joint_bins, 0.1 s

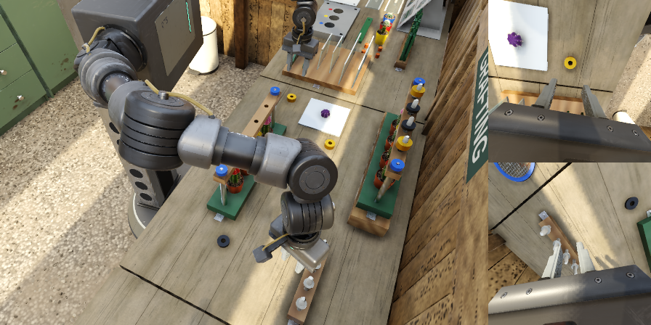R joints 117 42 -136 71 -70 27 55, 585 -493 155, 1 0 -100, -87 49 0, 28. L joints 112 31 -116 120 -68 9 -108, 459 219 121, 0 0 -100, -97 25 0, 48. Torso joints 710. Camera 570 -797 847, -18 60 -78, 96 29 0

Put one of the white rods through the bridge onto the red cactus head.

120 125 130 110 126 132 113 65 128 128 128 128 128 128 128 111 128
